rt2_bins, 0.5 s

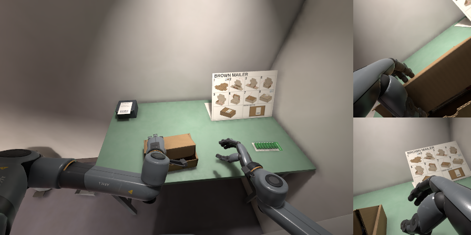R 455 -201 129, 48 65 -59, 87 -44 21, 43, tips 17 17 124, 26 76 125, 6 77 125, -15 76 121. L 459 69 116, 25 5 -97, -95 -18 -26, 75, tips 16 -2 124, 28 -94 125, 6 -94 125, -17 -91 121. Base. Head -1 45. Camera 131 -1 652, 71 -1 -70, -1 -100 0

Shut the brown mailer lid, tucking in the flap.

0 128 128 128 128 128 128 140 128 128 128 128 128 128 128 128 128 128 128 128 125 127 119 133 107 128 98 128 128 128 128 128 128 128 128 128 128 128 128 128 128 128 128 128
